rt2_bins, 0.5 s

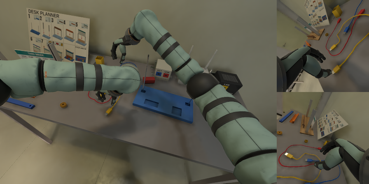R 692 -93 950, -11 20 -97, 87 49 0, 34, tips 12 16 104, 18 62 106, 3 63 105. L 542 -18 844, -5 5 -100, -71 -71 -1, 34, tips 13 -16 104, 18 -63 105, 3 -62 105. Base. Camera 220 -28 1246, 63 -25 -74, -28 -96 8

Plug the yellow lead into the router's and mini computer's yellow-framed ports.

0 128 129 124 128 128 128 148 128 128 128 128 128 128 128 128 128 128 128 118 128 128 129 148 128 128 128 128 128 128 128 128 128 128 128 128
